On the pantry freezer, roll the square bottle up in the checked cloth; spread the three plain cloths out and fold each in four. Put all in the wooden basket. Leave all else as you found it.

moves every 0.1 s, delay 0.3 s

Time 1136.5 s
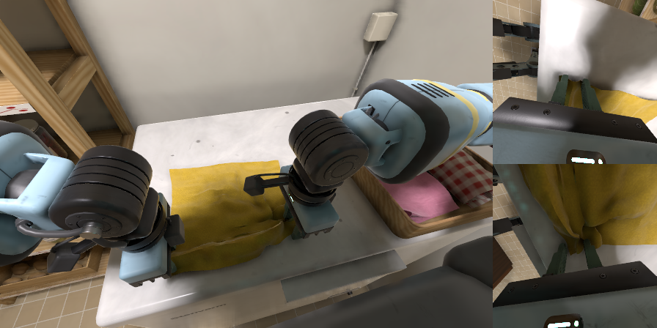C548 R525596293500600500473500596032e601538308 L467596278500600500473500596026e392532262

R501500497500500500506 L501500498500500500505
R501500497 L501500497
R502500497500500500507 L500500497500500500504
R502500496 L500500498
R501500496500501500506 L500500498500500500505
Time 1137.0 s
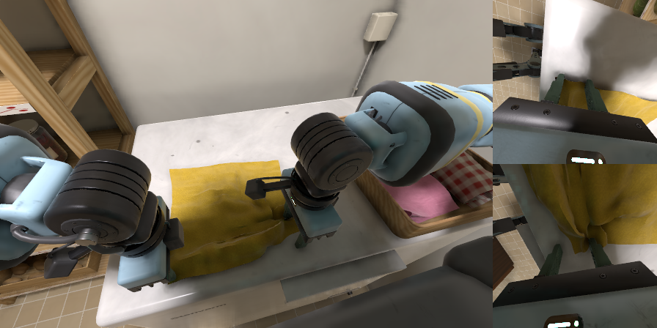C548 R525596292500600499473501596050e601538308 L467596277500600500473500596040e392532262

R501500497 L501500497
R501500497 L500500497
hold
hold
hold
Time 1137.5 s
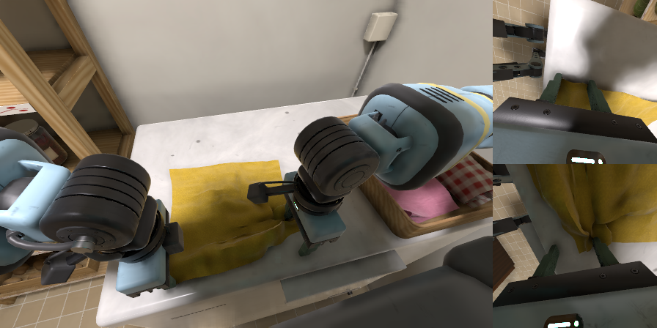C548 R526596290500600500474500596064e602538308 L467596275500600500473500596049e392532262

R501494500 L500494500
R501487501500499500497 L500488501
R501481502e500485498 L500482502
R500477505500500500494 L499478504500501501497
R497478509500500500500 L499479510500501501497
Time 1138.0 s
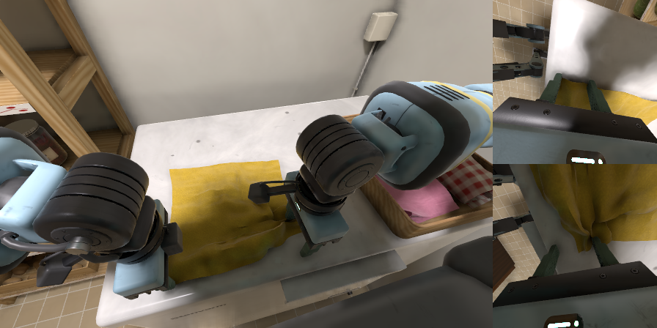C548 R526594289500600500474500596064e602538308 L467594275500600500473500596049e391532262

R495483514500500500497 L500483516499500500500
R493487518 L500487521
R492491520500500500497 L500491524
R492493520 L500493525
R492494520 L500494524
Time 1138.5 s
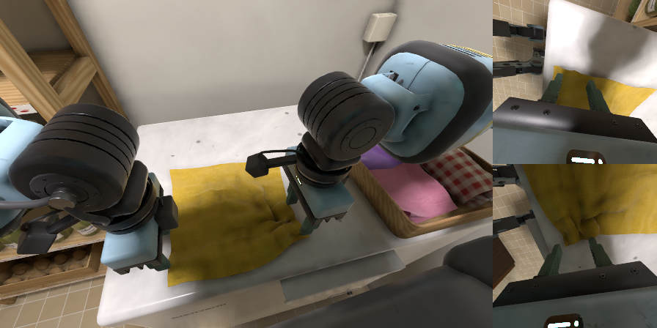C548 R525584294500600500473500596052e602532307 L467584280500600500474500596046e392527262

R493494518 L500495523e507495504
R493495516500500500497 L500495521
R494497513 L500496516
R496498509 L500498511
R499499505 L500499506
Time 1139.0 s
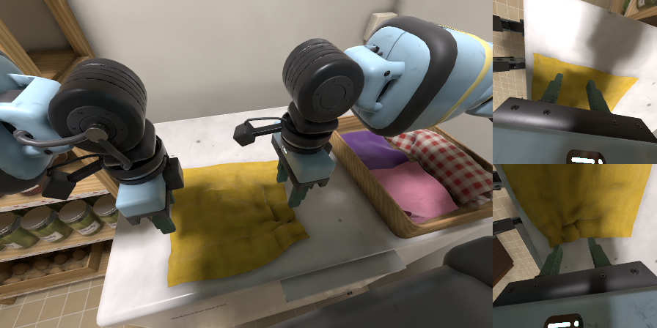C548 R521580305500600500473500596046e599530309 L467580293500600499474501597046e395525264

hold
R500500500
hold
L501500499500500500497
R500500505 L505500496
R500500510500500500496e501497499 L511500492500500500496
